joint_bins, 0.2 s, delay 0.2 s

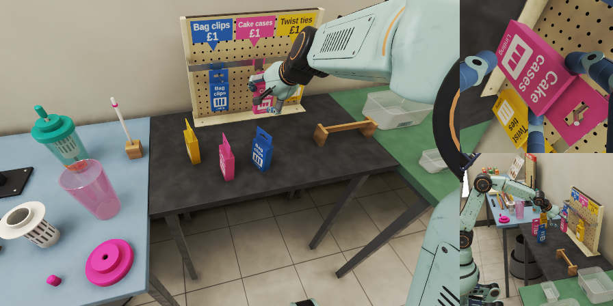R joints 9 5 96 22 24 -25, 627 -55 169, 69 3 -72, 72 1 69, 68, tips 0 -49 147, 37 18 147, -32 18 147. Torso joints 72. Base. Camera 85 191 517, 67 -16 -72, -24 -97 0

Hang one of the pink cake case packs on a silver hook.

127 137 114 122 132 134 97 128 128 128 128 128 128 128 128 128 128 128 128 128
